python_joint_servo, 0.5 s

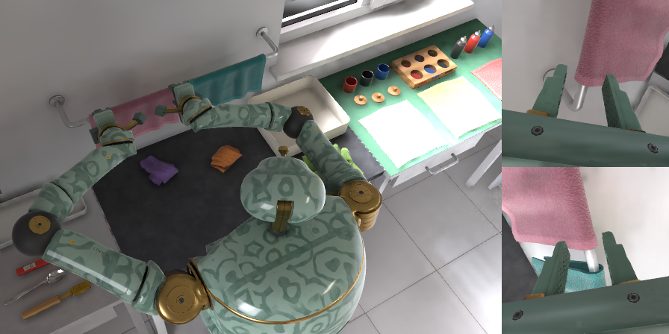R joints 89 10 -69 93 60 -112 16, 627 -4 385, 87 0 -49, 49 -1 87, 37. L joints 128 45 -118 111 66 -66 12, 623 216 390, 87 -1 -50, -50 1 -87, 40. Torso joints 348. Base. Camera -289 329 1451, 46 -32 -83, -49 -87 6
right.servo_j([1.546, 0.172, -1.212, 1.622, 1.048, -1.954, 0.271])
right.gripper.move(0.037)
left.servo_j([2.242, 0.791, -2.065, 1.939, 1.147, -1.154, 0.205])
left.gripper.move(0.040)
torso.move(0.348)
base.move(0.000, 0.000, 0.000)

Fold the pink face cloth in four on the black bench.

right.servo_j([1.543, 0.172, -1.217, 1.592, 1.028, -1.911, 0.243])
right.gripper.move(0.040)
left.servo_j([2.222, 0.775, -2.064, 1.897, 1.142, -1.129, 0.178])
